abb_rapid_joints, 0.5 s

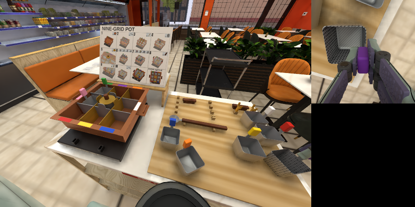R joints 100 108 -72 94 -70 105 -29, 546 -371 1006, 0 0 -100, 48 -88 0, 13. Torso joints 605. Base. Camera 235 31 1343, 71 27 -65, 36 -93 0
MoveAbsJ [99.9,108.3,-72.5,94.4,-69.6,105.1,-28.5], vmax, fine, tool0;
g_MoveTo 12.7;
Set_torso [604.9];
Set_base [0.0,0.0,0.0];

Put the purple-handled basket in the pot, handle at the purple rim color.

MoveAbsJ [99.1,112.3,-68.1,90.5,-65.6,109.4,-30.0], vmax, fine, tool0;
g_MoveTo 0.0;
